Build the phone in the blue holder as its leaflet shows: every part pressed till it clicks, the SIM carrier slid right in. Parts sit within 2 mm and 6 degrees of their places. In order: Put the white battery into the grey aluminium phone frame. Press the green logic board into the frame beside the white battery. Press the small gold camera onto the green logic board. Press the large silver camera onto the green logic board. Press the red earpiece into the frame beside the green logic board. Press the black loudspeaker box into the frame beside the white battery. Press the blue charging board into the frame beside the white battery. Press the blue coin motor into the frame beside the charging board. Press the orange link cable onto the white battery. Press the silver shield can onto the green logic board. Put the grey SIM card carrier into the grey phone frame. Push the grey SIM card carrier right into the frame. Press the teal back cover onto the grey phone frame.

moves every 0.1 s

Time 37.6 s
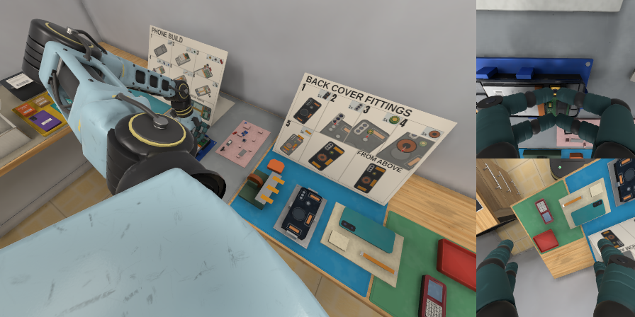C555 R627574263500600500446500584112t519434631i519566631m481566631r481434631e603534192 L460651376518598488555500584003t519509609i519490609m481493608r481508608e425545332 E558555

Lm500497500r500503500
Li500498500m500497500r500503500
L500498498i500501500r500502500
L500494498i500501500m500498500
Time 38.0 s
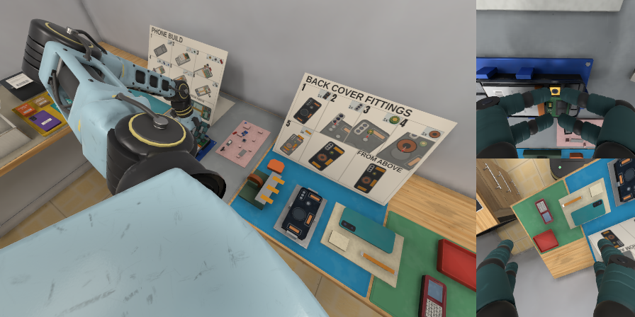C555 R627574263500600500446500584112t519434631i519566631m481566631r481434631e603534192 L460651376518598488555500584009t519512609i519487609m481490608r481510608e425545332 E558555

L501488499t500503500i500497500m500495500r500504500
L505478499
L512470499r500504501e493493491
L529471499500498500500m500498501e498499498
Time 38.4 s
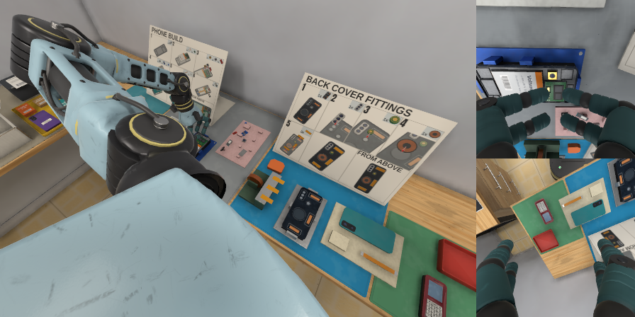C555 R627574263500600500446500584112t519434631i519566631m481566631r481434631e603534192 L463642376518598488554500584014t519515609i519485609m481485609r481514609e423542330 E558555

L548479500500497500500
L564489501500497500500
L572495501500497499500
L575498501500496499500
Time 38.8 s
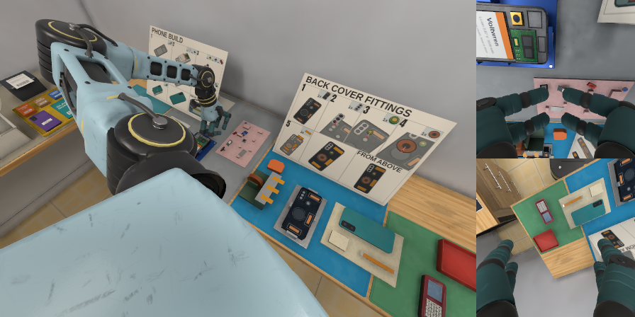C555 R627574263500600500446500584112t519434631i519566631m481566631r481434631e603534192 L485639377519598488551500586015t519515609i519485609m481485609r481515609e427545335 E558555

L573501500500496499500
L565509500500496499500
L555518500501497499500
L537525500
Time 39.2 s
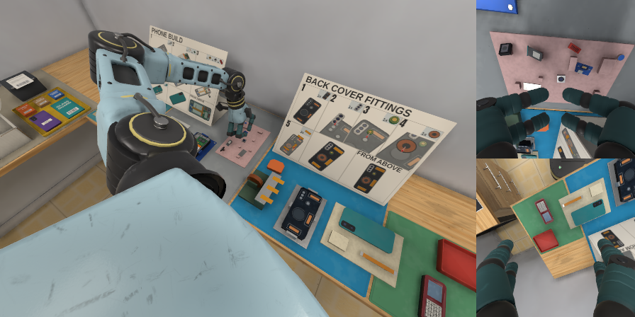C555 R627574263500600500446500584112t519434631i519566631m481566631r481434631e603534192 L507643378519597489547501588015t519515609i519485609m481485609r481515609e439553344 E558555

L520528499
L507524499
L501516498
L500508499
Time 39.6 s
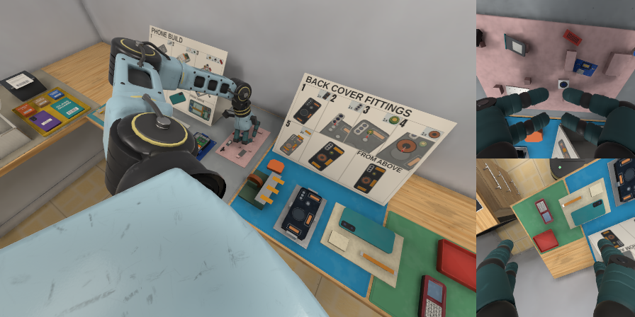C555 R627574263500600500446500584112t519434631i519566631m481566631r481434631e603534192 L511651378520597489547500588015t519515609i519485609m481485609r481515609e445557346 E558555

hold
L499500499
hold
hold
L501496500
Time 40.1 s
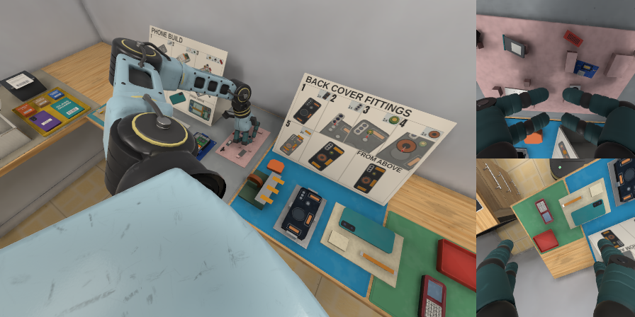C555 R627574263500600500446500584112t519434631i519566631m481566631r481434631e603534192 L511651378520597490547500588015t519515609i519484609m481485609r481515609e446557347 E558555

L505493503
L512493508
L517497512
L516501511
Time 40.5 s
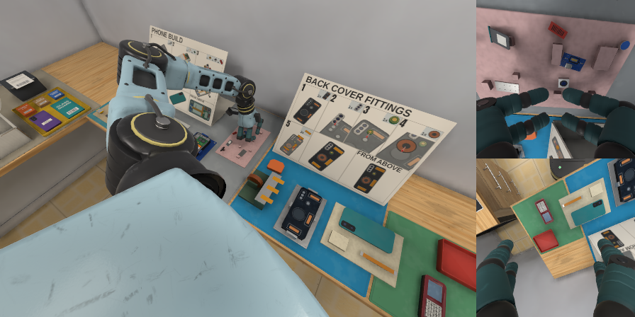C555 R627574263500600500446500584112t519434631i519566631m481566631r481434631e603534192 L515650381520597489547500588015t519515609i519485609m481485609r481515609e448559348 E558555

L509504507
L503503502
hold
hold
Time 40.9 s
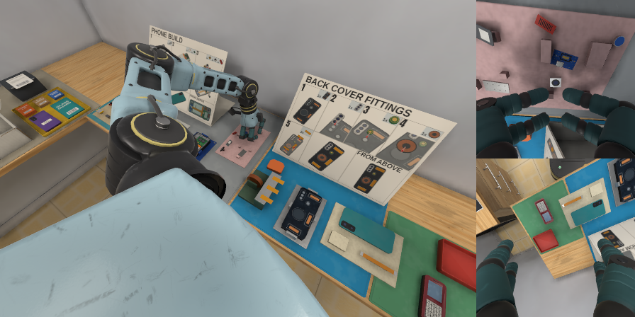C555 R627574263500600500446500584112t519434631i519566631m481566631r481434631e603534192 L516651383520597490547500588015t519515609i519484609m481485609r481515609e451560348 E558555

hold
hold
L500504499
L499508499
L499509499
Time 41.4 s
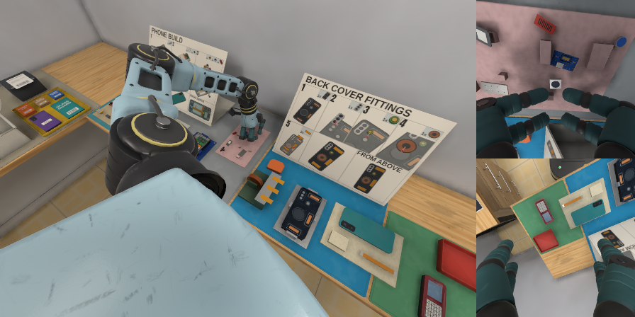C555 R627574263500600500446500584112t519434631i519566631m481566631r481434631e603534192 L516653383520597490547500588015t519515609i519485609m481485609r481515609e452561348 E558555

L499508499
L500506498
L500505498t500495500i500505500m500505500r500495500
hold
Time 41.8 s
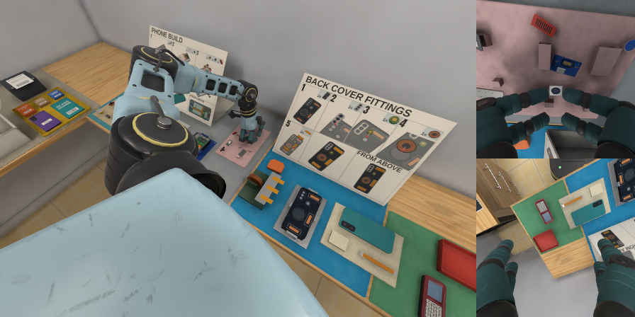C555 R627574263500600500446500584112t519434631i519566631m481566631r481434631e603534192 L516655383520597490547500588013t519514610i519485609m481485609r481514609e453562349 E558555

Lt500495500i500505500m500505500r500495500
Lt500499500m500505500r500495500
Li500499500m500505500r500495500
Li500499500m500505500r500495500
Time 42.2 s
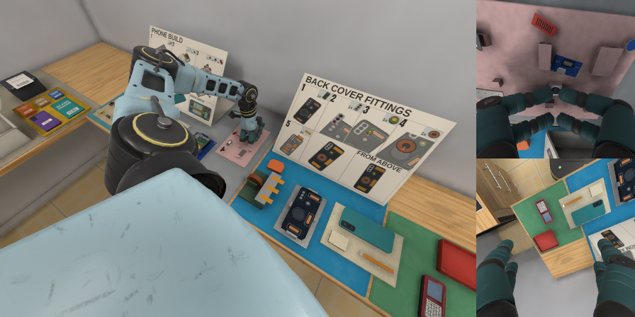C555 R627574263500600500446500584112t519434631i519566631m481566631r481434631e603534192 L516656383520597490547500588005t519511609i519489609m481492609r481508609e453562349 E558555

Lt500498499i500502499m500501499r500499499
Lt500497498i500505498m500503497r500498497
Lt500496498i500506497r500497496
Lr500497497
hold
L500496499r500498499
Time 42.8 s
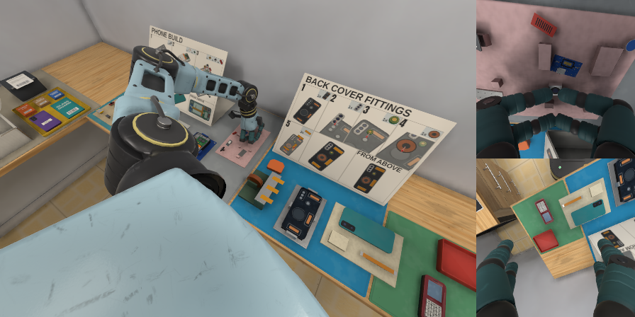C555 R627574263500600500446500584112t519434631i519566631m481566631r481434631e603534192 L516656383520597490547500588005t519510609i519489609m481494608r481506608e453562349 E558555

L499492499
L499484499t500497498i500505497
L497476499t500498499i500504498m500501500r500499500
L490466498
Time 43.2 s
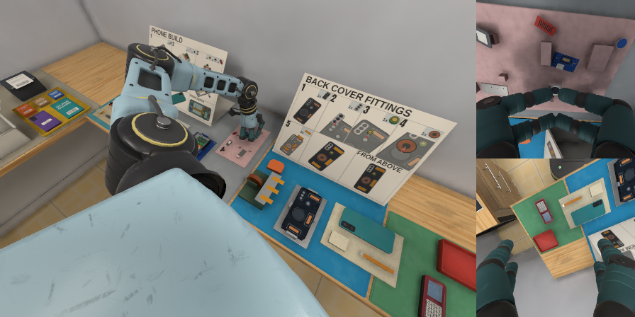C555 R627574263500600500446500584112t519434631i519566631m481566631r481434631e603534192 L516651382520597490547500588005t519510609i519489609m481494608r481507608e451560348 E558555

L479460498500501500500
L461466497499502500500m500501499
L445478497499503500500
L434489497499503500500e463480480
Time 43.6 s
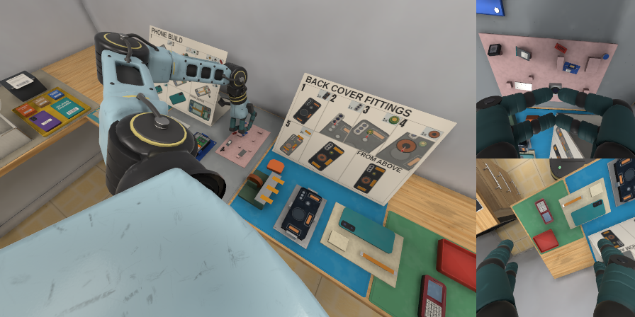C555 R627574263500600500446500584112t519434631i519566631m481566631r481434631e603534192 L504640382520597489549500587005t519510609i519489610m481493609r481507608e440553344 E558555

L430496497500504500500t500497498i500505497m500502498r500498498e466482478
L429499496500504500500e469485477
L431500496500504501500i500506496m500503498r500497498
L436504496500503501500i500505497m500502499r500498499
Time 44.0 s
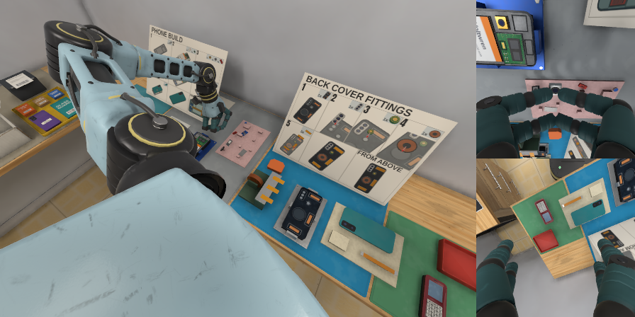C555 R627574263500600500446500584112t519434631i519566631m481566631r481434631e603534192 L480639381520597489553499585005t519510609i519489610m481493608r481506608e428546335 E558555

L443509496499503501500
L458516497t500498499i500504498m500501500r500499500
L474520499500502500500
L488519499m500501499
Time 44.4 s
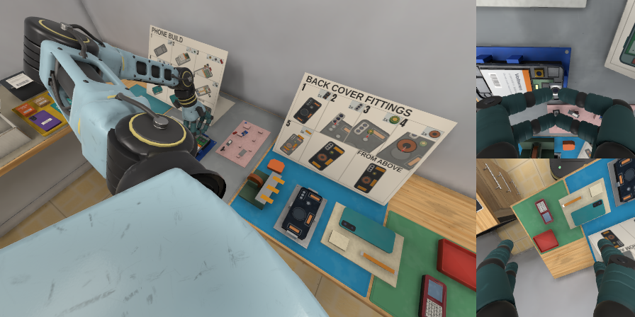C555 R627574263500600500446500584112t519434631i519566631m481566631r481434631e603534192 L464643380519597487555500584005t519510609i519489610m481493608r481507608e425544332 E558555

L495514499
hold
hold
L500500499
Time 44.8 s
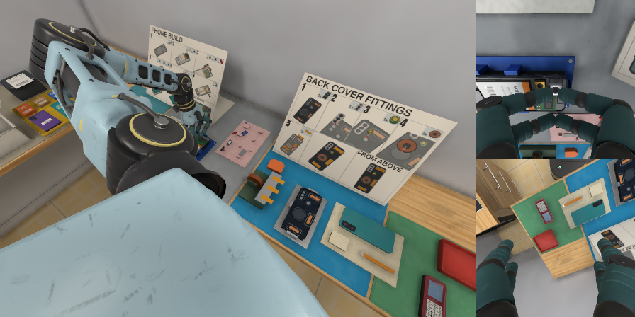C555 R627574263500600500446500584112t519434631i519566631m481566631r481434631e603534192 L462647380519597488555500583005t519510610i519489610m481493608r481507609e426545333 E558555

hold
hold
hold
hold
L501502498
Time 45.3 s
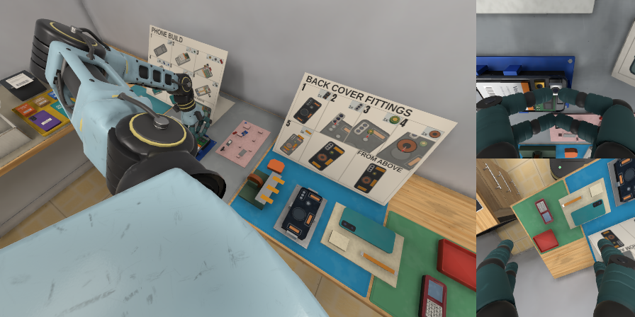C555 R627574263500600500446500584112t519434631i519566631m481566631r481434631e603534192 L462648381519597488555500583005t519510610i519489610m481493608r481507609e426545333 E558555

L502505498500499500500
L502506498
L501505499
L500506499
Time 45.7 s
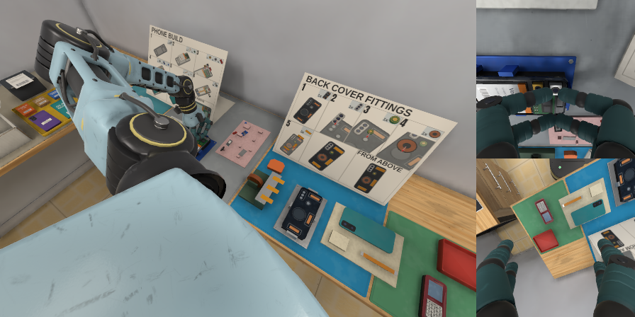C555 R627574263500600500446500584112t519434631i519566631m481566631r481434631e603534192 L463650380519597488555500584005t519510610i519489610m481493608r481507609e427546334 E558555

L500507498
L500507498
L500509498
L501510498
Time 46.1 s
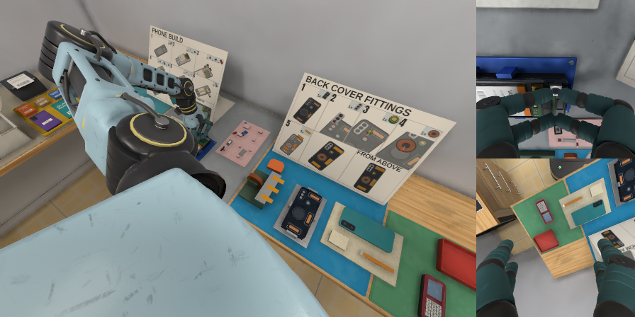C555 R627574264500600500446500584112t519434631i519566631m481566631r481434631e603534193 L463651381519598489555499584005t519510608i519489608m481493608r481507609e428547336 E558555

L501510498m500502499r500498499
L501510498t500497499i500505499r500498498
L501509498m500503498
L500505498
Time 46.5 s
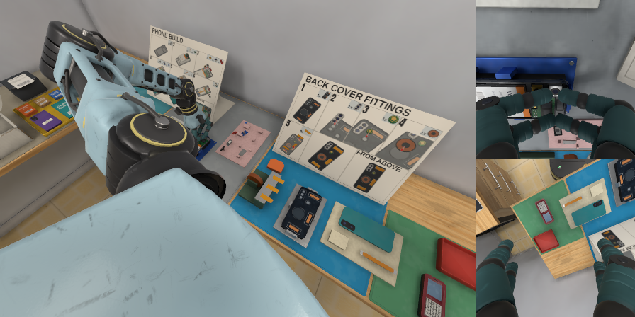C555 R627574264500600500446500584112t519434631i519566631m481566631r481434631e603534193 L463651381518598489555499584005t519510607i519489607m481493608r481506608e428547337 E558555

L499500499r500498498
L499498499
L499497499i500506499
L499497499
